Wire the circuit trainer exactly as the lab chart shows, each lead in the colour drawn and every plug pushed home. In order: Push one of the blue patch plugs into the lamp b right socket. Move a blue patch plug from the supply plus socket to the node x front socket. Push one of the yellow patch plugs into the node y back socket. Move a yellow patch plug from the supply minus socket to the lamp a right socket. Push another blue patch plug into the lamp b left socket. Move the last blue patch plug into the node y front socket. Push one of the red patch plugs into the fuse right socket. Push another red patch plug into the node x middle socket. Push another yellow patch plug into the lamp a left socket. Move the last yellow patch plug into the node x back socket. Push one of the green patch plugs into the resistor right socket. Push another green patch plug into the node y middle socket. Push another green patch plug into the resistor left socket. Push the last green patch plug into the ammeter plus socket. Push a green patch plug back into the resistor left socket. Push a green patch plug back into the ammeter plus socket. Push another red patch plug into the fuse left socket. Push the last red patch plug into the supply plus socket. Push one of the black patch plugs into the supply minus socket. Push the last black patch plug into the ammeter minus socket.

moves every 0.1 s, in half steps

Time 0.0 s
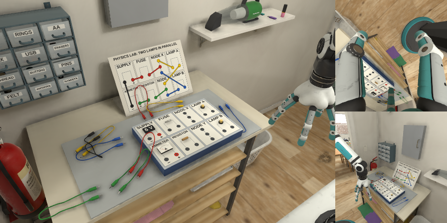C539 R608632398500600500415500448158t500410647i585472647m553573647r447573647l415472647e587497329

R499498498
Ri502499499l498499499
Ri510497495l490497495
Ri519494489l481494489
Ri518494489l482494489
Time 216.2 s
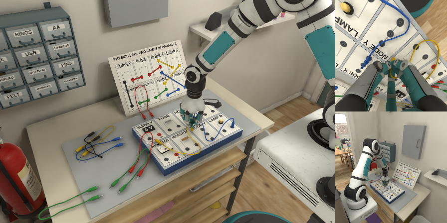C539 R528681451500600500407500463003t500492647i511498648m506508647r494509648l491498647e582538417

hold
hold
R502498501502500499500
R502494501
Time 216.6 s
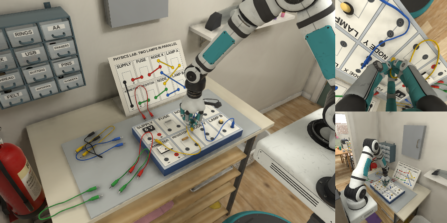C539 R529681451500600500407500463003t500493647i510498647m506508648r494509648l491497647e582538417

R502496499501500498500
R503500497501500498500t500502499m497496497r502495497l504501497
R504500493501500498500t500502498m496494495r504491495l506501496
R508500490501500496500t500504496m496493494r505488492l506501495
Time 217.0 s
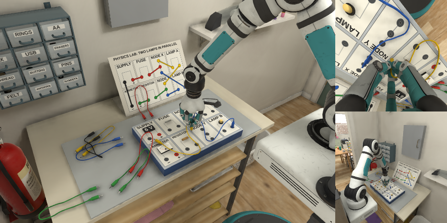C539 R528680451502600501407502463004t500491647i507499646m505508647r494509648l490497647e581538416

R508500490501500496500t500506495m495491493r508485490l510502494
R506500492501500498500t500508495m494488492r508485490l513504492
R505500495501500498500t500511494r509486490l515506491
hold
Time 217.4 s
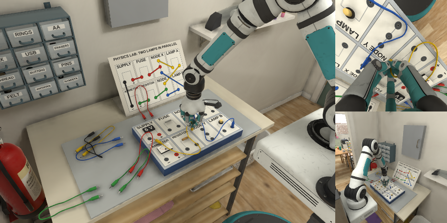C539 R529680449505600502407505463002t500491646i507497646m505507646r494507647l491496647e581538415

Rt500504499m499497499r504497498l505503498
Rt500506498m497496498r506495496l507505497
R506498500t500509497m496493497r508493495l510506495
R521494507t500511495m495490495r510490492l512506493
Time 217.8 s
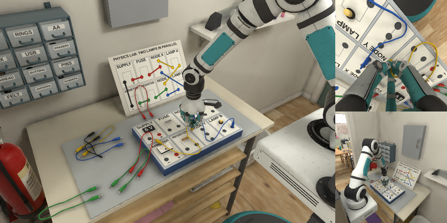C539 R529680449505600502407505463003t500492647i508498646m505508647r494509647l491498647e581538415

R537488513t500512494m494488494r510489492l515506491
R548490516t500512492m492486491r510487490l516505490
R552496515
R544502511
